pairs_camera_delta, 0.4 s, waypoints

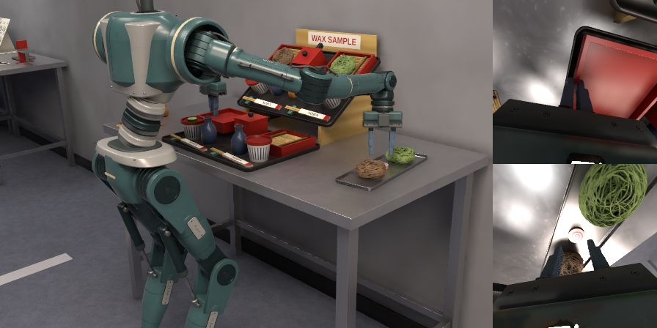R 405 -38 1728, 0 99 13, 99 1 -10, 46. L -124 -199 2207, 3 94 34, 65 24 -72, 6. Base. Camera 606, -3 -94 -33

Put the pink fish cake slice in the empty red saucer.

R: position x=+7 y=+6 z=+1 rotation rx=-0.1 ry=-0.3 rz=-0.9 | L: position x=+0 y=-1 z=+0 rotation rx=-0.4 ry=-0.5 rz=-0.3 grip=-6 | base forward=+0 left=+0 turn_left=+0.0
